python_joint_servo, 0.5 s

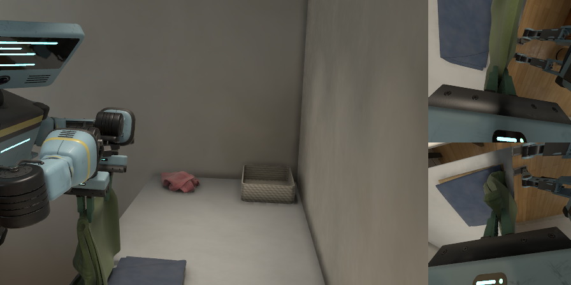R joints 111 33 -81 125 97 -85 1, 352 -61 233, -5 21 -98, -100 -2 4, 8. L joints 102 43 -71 131 -84 92 -2, 344 118 231, -4 -21 -98, -100 -1 4, 9. Torso joints 454. Base. Camera 746 -1281 682, -6 98 -20, 100 7 3
right.servo_j([1.933, 0.579, -1.418, 2.182, 1.696, -1.486, 0.018])
right.gripper.move(0.008)
left.servo_j([1.772, 0.747, -1.239, 2.285, -1.464, 1.609, -0.027])
left.gripper.move(0.009)
torso.move(0.454)
base.move(0.000, 0.000, 0.000)

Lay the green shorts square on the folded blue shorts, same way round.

right.servo_j([1.893, 0.575, -1.468, 2.099, 1.672, -1.457, -0.065])
right.gripper.move(0.004)
left.servo_j([1.716, 0.742, -1.271, 2.197, -1.504, 1.586, -0.118])
left.gripper.move(0.004)
